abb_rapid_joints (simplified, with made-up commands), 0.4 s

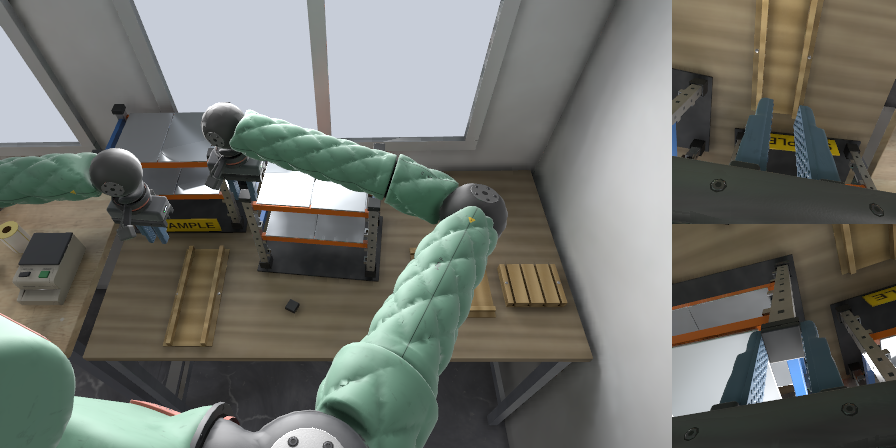R joints 72 27 -78 109 76 -99 79, 685 22 323, 0 0 -100, 0 100 0, 28. L joints 78 56 -88 133 -101 89 -103, 555 193 313, 0 0 -100, 1 100 0, 19. Torso joints 911. Base. Camera 51 -285 1107, 58 9 -81, 11 -99 -3
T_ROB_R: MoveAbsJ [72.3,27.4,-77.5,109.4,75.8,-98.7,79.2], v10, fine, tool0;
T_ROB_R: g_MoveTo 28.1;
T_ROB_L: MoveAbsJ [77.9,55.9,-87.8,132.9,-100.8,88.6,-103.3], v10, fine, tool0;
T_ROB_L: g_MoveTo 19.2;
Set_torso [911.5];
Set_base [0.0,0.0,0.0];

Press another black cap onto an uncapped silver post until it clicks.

T_ROB_R: MoveAbsJ [72.3,27.4,-77.5,109.5,75.8,-98.8,79.3], v10, fine, tool0;
T_ROB_R: g_MoveTo 45.1;
T_ROB_L: MoveAbsJ [78.0,55.9,-87.8,132.9,-100.7,88.7,-103.3], v10, fine, tool0;
Set_torso [910.5];
